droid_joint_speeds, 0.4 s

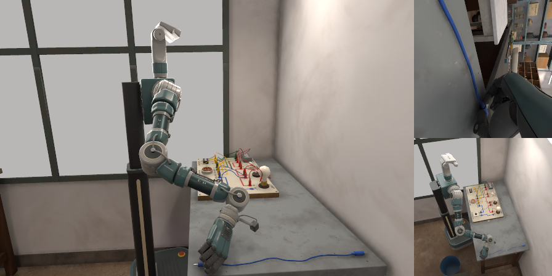R joints -27 45 24 73 5 -97 62, 72 -659 802, -68 15 -72, -21 -98 0, 3, tips 17 34 106, 18 61 108, 7 44 74, -10 40 66, -21 39 60. Torso joints 788. Base. Camera -75 -1246 1323, 27 94 -22, 96 -28 -2

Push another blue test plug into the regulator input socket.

[0.00, 0.00, 0.00, 0.00, 0.00, 0.00, 0.00, 1.00, 0.000, 0.005, 0.000, -0.001, -0.001, 0.001, 0.000, 0.000, 0.000, 0.000, 0.000, 0.000, 0.000, 0.000, 0.000, 0.000, 0.000, 0.000, 0.000]
